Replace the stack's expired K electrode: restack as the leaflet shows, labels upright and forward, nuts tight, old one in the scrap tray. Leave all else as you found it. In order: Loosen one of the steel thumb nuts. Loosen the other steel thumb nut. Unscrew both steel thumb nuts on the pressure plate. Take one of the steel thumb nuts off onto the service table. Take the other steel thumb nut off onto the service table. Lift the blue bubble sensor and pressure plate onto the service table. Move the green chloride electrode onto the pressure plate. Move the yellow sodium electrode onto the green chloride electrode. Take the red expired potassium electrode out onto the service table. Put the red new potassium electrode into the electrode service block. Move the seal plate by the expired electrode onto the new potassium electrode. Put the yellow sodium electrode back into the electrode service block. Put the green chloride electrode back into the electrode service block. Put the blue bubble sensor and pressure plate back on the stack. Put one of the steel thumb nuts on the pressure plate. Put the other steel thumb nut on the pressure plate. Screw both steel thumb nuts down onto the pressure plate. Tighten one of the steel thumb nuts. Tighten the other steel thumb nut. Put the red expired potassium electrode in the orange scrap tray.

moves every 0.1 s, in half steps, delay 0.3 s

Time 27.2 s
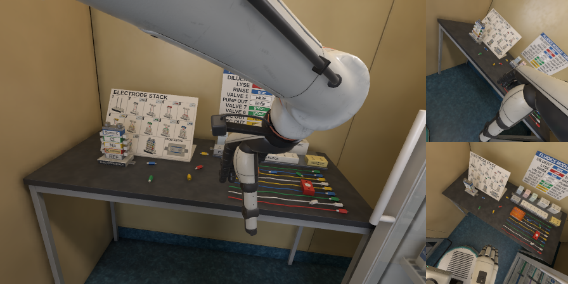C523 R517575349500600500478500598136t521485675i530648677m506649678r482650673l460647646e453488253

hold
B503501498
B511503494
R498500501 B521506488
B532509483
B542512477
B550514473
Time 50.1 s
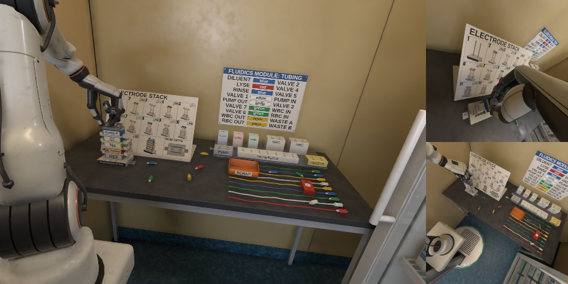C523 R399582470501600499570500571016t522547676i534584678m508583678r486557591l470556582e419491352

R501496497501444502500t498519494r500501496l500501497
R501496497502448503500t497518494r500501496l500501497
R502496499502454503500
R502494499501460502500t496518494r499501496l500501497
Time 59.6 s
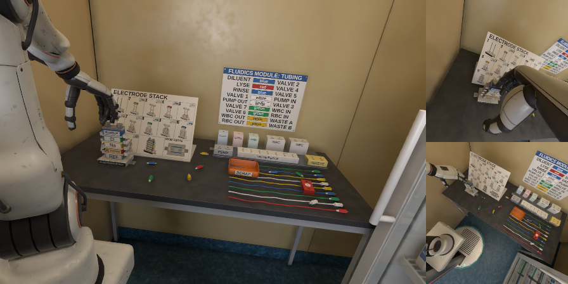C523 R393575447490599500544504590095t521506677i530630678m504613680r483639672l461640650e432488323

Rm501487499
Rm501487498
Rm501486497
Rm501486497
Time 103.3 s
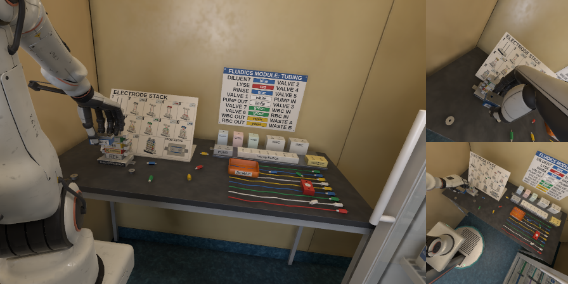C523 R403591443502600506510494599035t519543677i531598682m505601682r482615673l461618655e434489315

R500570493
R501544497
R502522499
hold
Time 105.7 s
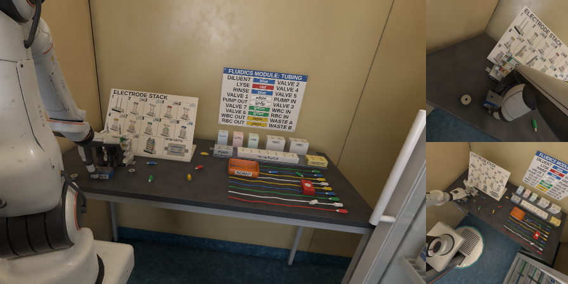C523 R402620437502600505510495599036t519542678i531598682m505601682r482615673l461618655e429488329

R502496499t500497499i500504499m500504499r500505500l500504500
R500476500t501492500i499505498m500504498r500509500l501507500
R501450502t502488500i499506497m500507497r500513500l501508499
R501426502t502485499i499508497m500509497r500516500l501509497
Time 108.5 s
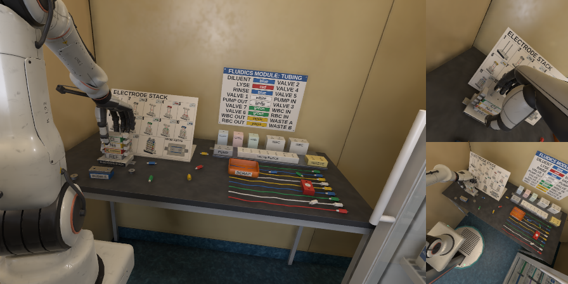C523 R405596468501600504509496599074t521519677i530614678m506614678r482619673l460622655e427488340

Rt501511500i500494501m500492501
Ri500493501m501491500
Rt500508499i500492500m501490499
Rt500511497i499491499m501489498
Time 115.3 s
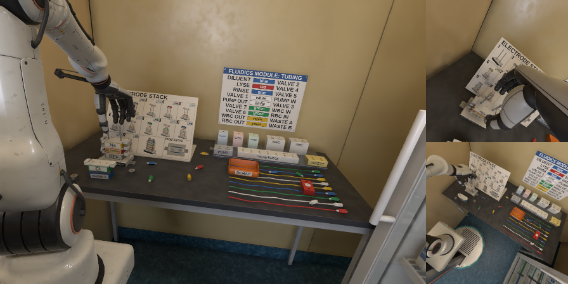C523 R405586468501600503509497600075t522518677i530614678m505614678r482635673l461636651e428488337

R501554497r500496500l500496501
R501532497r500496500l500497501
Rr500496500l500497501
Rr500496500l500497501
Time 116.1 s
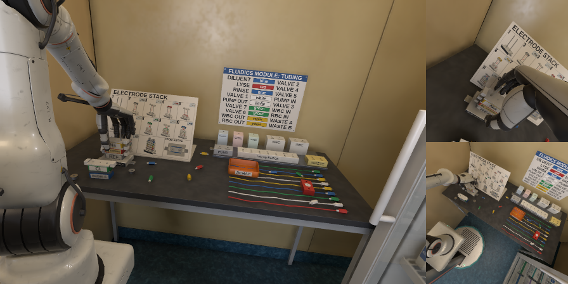C523 R405602468501600504509495600075t522518677i530614678m505614678r483624673l461627655e426489343

Rt502519500i500494501m500494502
Rt502514500i500494501m501492501
Rt501509500i500494501m501491500
Rt501508499i500494501m500490499
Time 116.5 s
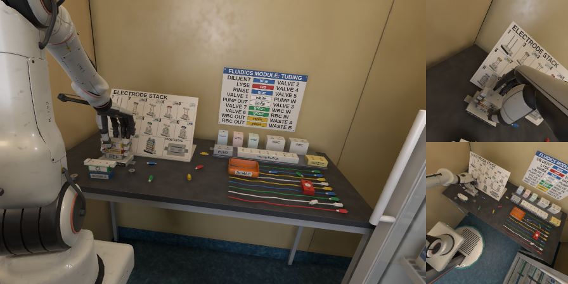C523 R405602468501600504509495600048t523537677i531607679m504607680r483621673l461625655e426489343

Rt501511497i499494501m500489498
Rt500511497i499493500
Rt499512497i499491499
Rt498513497
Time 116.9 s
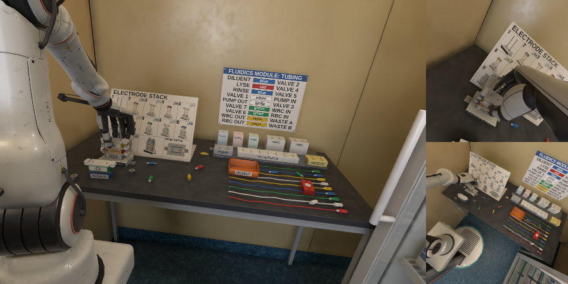C523 R405602468501600505509495600036t525544678i531601681m505600682r483621673l461625655e426489343

Rt498515496
hold
hold
R503496498
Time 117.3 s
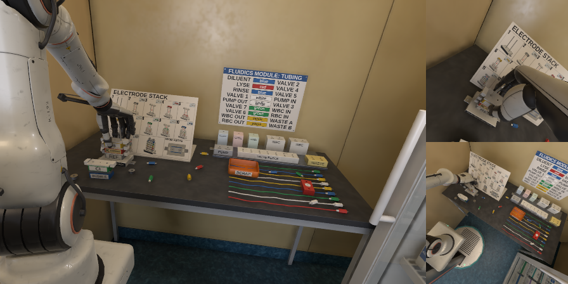C523 R405602468501600505509495600035t524544678i530600681m505599682r483621673l461625655e426489343

R503492498
R502484499
R502474499
R502456499
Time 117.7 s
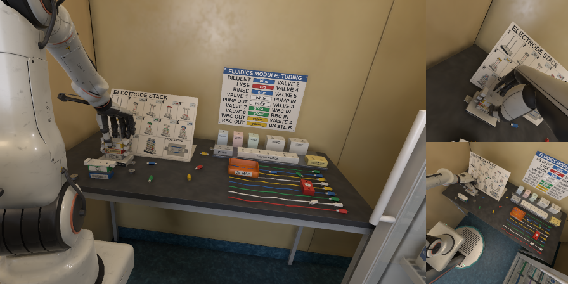C523 R405602468501600505509495600035t523544678i530600681m505600682r483621673l461625655e426489343

R502440499
R502430499
R502426499
R502426496
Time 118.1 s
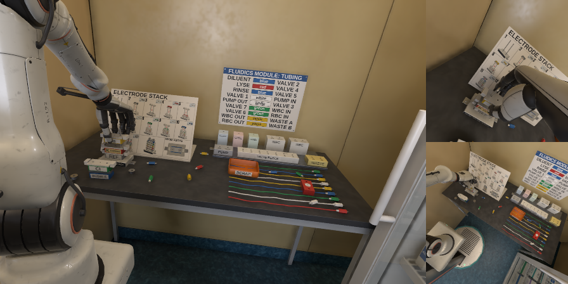C523 R405595468501600505509495600035t523544678i530600681m505600682r483621673l461625655e427488341

R501426494
R501434483
R499448465500500500500
R496484438
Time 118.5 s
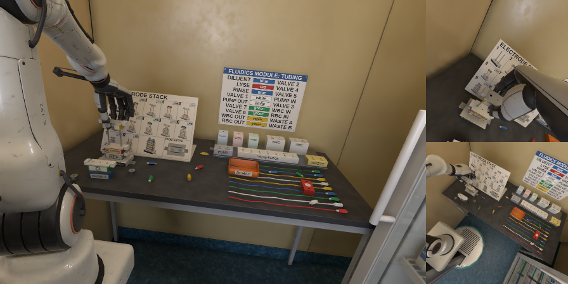C523 R405580468501600505509495599035t523544678i530600681m505600682r483621673l461625655e428488335

R495522421500500500500
R494546412500500500500
R493554414
R494572423500500500500
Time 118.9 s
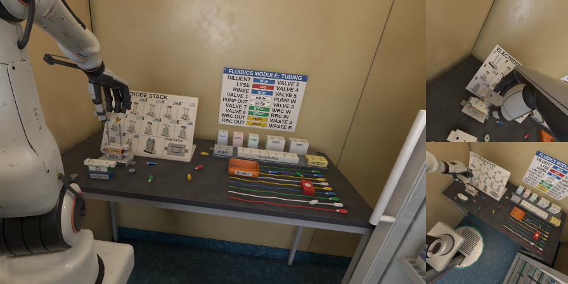C523 R404573458501600505509495599035t523544678i530600681m505600682r483621673l461625655e430488325

R496582441
R497586462
R498582478
R499564491
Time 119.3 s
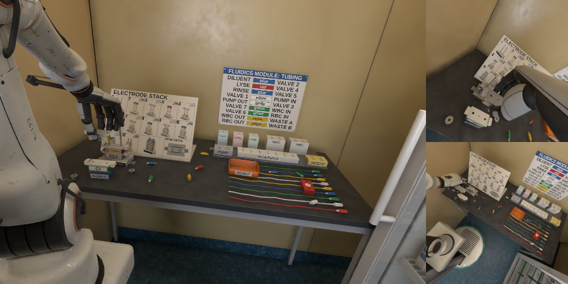C523 R403586441501600507509493599035t523544678i530600681m505600682r483621673l461625655e435490312

R501542497
R501522497
hold
hold
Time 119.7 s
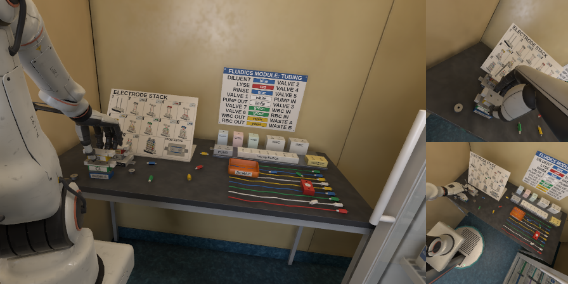C523 R403602437501600506509493599035t523544678i530600681m505600682r483621673l461625655e434489314

hold
hold
R501502502
R501506502
R502508499
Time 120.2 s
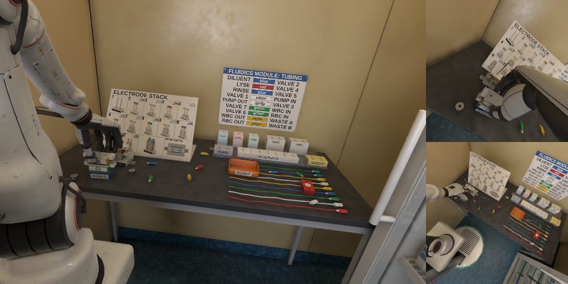C523 R403604437501600506509494599035t523544678i530600681m505600682r483621673l461625655e434489316

R502508499
R502506499
R502506499
R502498499
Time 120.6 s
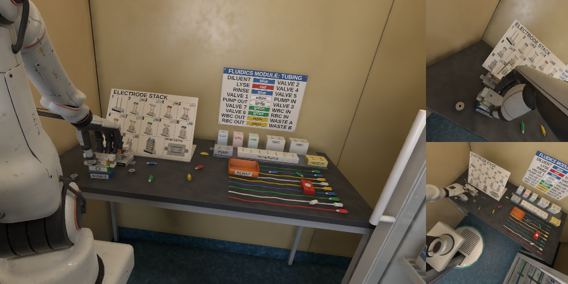C523 R403605437501600506509494599035t523544678i530600681m505600682r483621673l461625655e434489317

hold
hold
hold
hold
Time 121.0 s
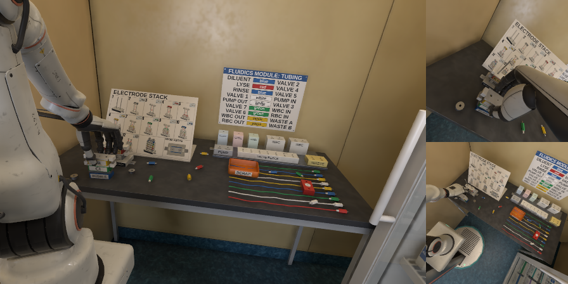C523 R403606437501600506509494599035t523544678i530600681m505600682r483621673l461625655e433489317

hold
Rt499503499i500495499m500494498
Rt500501500i500499500m500499500
Rt501500500i500501500m500501500r500501500l500501500
Rt500500499i500502500m500502500r500502500
Rt500499500i500503500m500502500r500503500l500501500
R502492499t500498500i500503500m500503500r500503500l500502499
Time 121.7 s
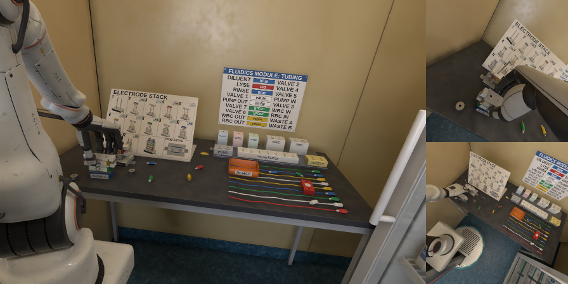C523 R403606437501600506509494599037t523542678i530600681m504600682r483621673l461625655e433489317

R502466499t499494500i500505499m501504499r500507500l500506498
R501436502t499490499i499504498m501505497r500511500l500510496
R503412512t499486499i499506498m501508497r500515500l500512495
R504402526t499484499i500509498m500511498r500514500l500513494
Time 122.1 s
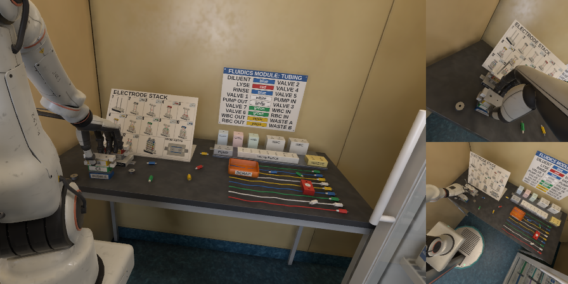C523 R403604437501600506509494599042t523540678i531604681m504603682r482624673l461627655e434489317

R506404551t499488500m500508499r500511500
R507418571t500493500m500503500r500504500l500503498
R509436589498500501500i500501500r500500499l500499500
R509454596498500501500m500499500r500497500l500499501
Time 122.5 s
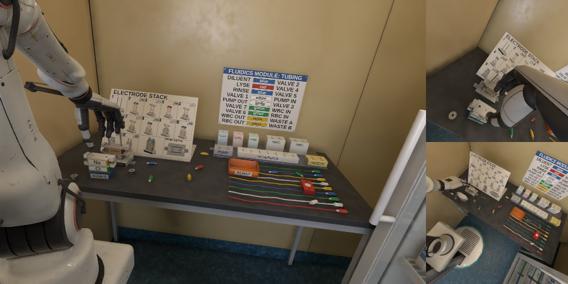C523 R403585441501600507509493599069t521523677i530613678m505614678r482642673l461644648e435490310

R510498586r500496500l499501500
R508536573500500500500r500496500l499501500
R507562541r500496500l500498501
R503572512r500496500l500497501
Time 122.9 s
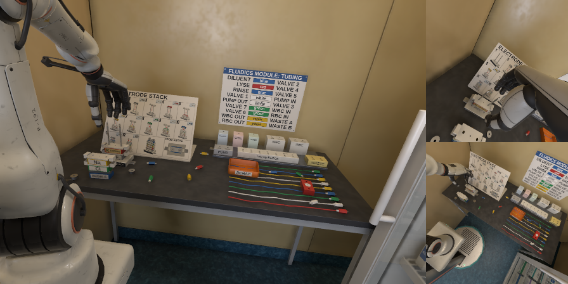C523 R404574460500600504508496600075t522519677i530615678m505615678r482643673l461641649e430488324

R502576496r500496500l500497502
R501574494r500496500l500497502
R501574497r500496500l500496502
R501572497r500495500
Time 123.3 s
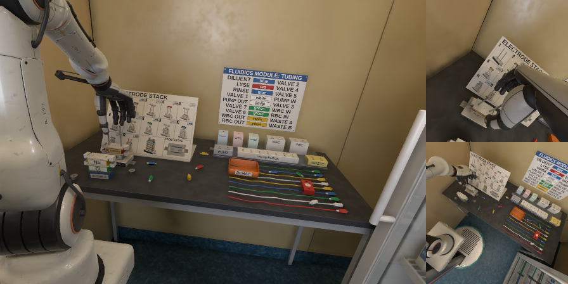C523 R405587468500600503508497600075t522519677i530615678m505615678r482637673l461639650e428488337

R501568497r500495500l500497501
R501556497r500496500l500499501
R501532497r500496500l500499500
Rr500496500l499499501
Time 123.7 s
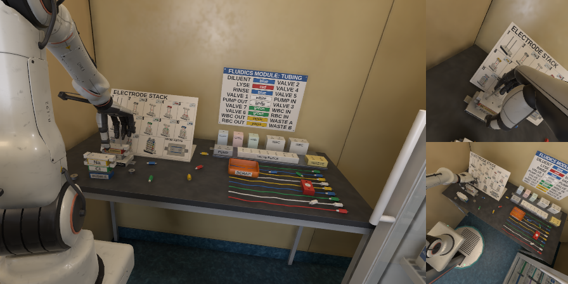C523 R405603468501600504509496600075t522519677i530615678m505615678r483631673l461632653e426489343

Rr500496500l500497501
Rr500496500l500496501
Rt501508500i500491500m500491500r500496500l500497501
Rt502520500i502494501m499494502
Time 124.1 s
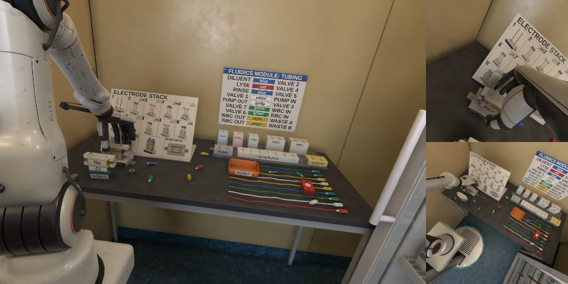C523 R405609468500600504509496600075t522519677i530615678m505615678r483626673l461631654e425490347

Rt502520500i501494501m499494502
Rt502519500i500494501m500494502
Rt501513499i500494501m500492500
Rt501508500i500494501m500491500
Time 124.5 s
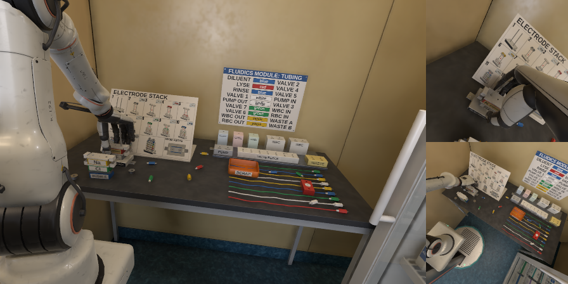C523 R405609468500600504509496600055t523532677i531609679m505608680r483622673l461624656e425489347

Rt501508499i500493500m500490499
Rt501514497i499493500m501490499
R501500497t500514497i499492500m501490498
Rt499515497i499491500
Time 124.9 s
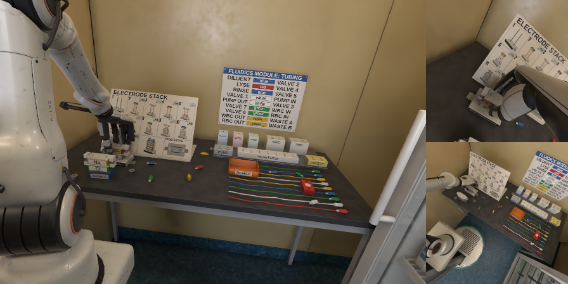C523 R405609468501600504509496600036t525544678i531602680m504601681r483622673l461624656e425489347

Rt498514496
Rt497513496
Rt496512496
hold
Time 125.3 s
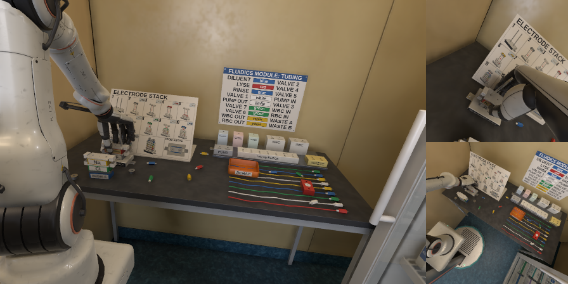C523 R405609468500600505509495600035t525545678i531601681m505600682r483622673l461624656e425489347

R503498498
R503492498
R501484497
R501474497
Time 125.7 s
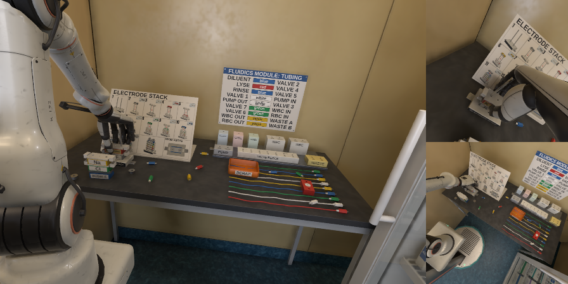C523 R405609468500600505509495600035t523544678i530600681m505600682r483622673l461624656e425489347

R503456498
R503438498
R502424496
R502420499
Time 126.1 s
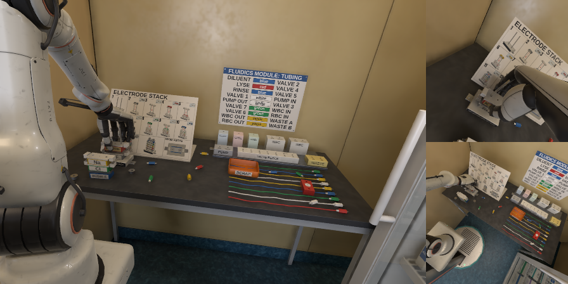C523 R405605468500600504509495600035t523544678i530600682m505600682r483622673l461624656e426489345

R502418499
R503418498
R502416496
R497418495500498500500
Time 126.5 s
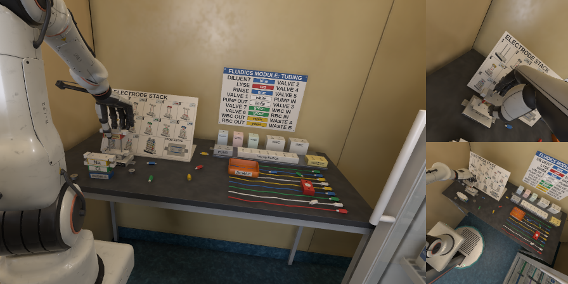C523 R405590468500600505509495599035t523544678i530600682m505600682r483622673l461624656e427488338

R474430486500490500500
R447452477500482500500
R427496471500474500500
R422542467500472500500
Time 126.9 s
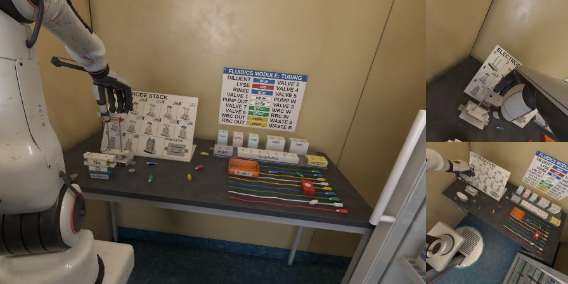C523 R404573467500600505508495600035t522543678i530600682m505600682r483622673l461624656e428488332

R419570466501472502500
R424574466502474503500
R433582469499476503500
R440592472499478503500
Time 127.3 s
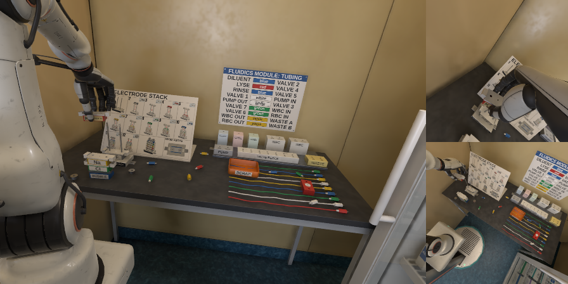C523 R388575461500600505489495599035t522543678i530599682m505600682r483622673l461624656e429488329

R451600479502482503500
R465602482502488503500
R478598488499492503500
R489592493499496503500
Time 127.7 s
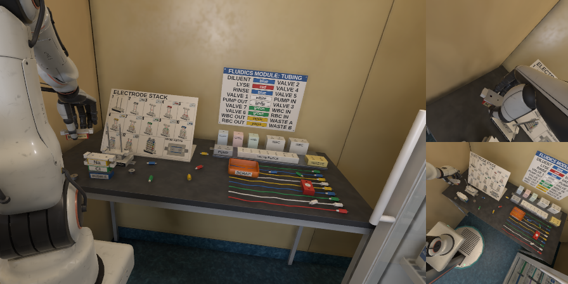C523 R374593455499600506471494596035t522543678i530599682m505600682r483622673l461624656e427488334

R494576494
R498552494
R500528496
R502510496501500502500
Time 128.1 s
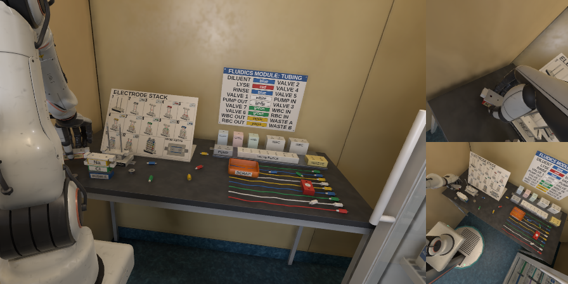C523 R370613453499600505466494594035t521543678i530599682m505600682r483622673l461624656e422489344

hold
hold
hold
R502500499
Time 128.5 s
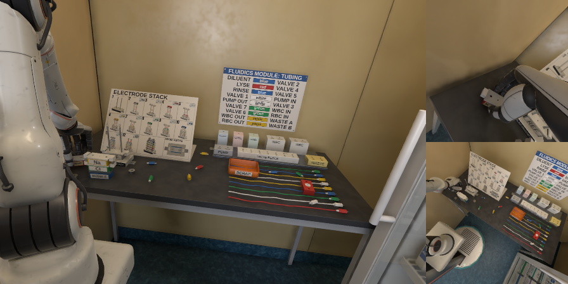C523 R369619453497600506466494594035t521543678i530599682m505600682r483622673l461624656e420490348

R502504499
R502506499
R502508499
R502506499
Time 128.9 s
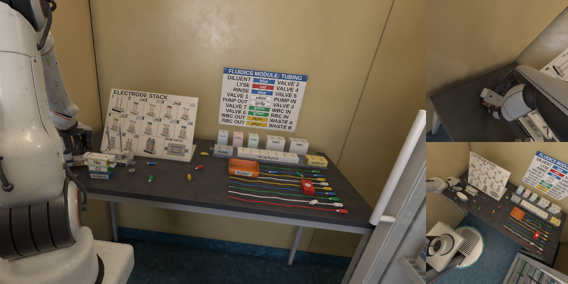C523 R369619453497600506466493594035t521543678i530599682m505600682r483622673l461624656e421490348

R501506497
R502498499
hold
R502498499
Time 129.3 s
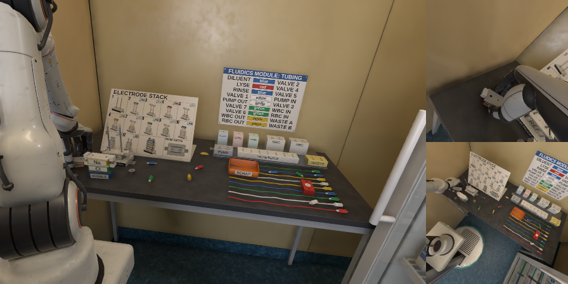C523 R369621453497600506466493594035t521543678i530599681m505600682r483622673l461624656e420490349

hold
hold
hold
Rt499504499i500496499m500494498l500501500
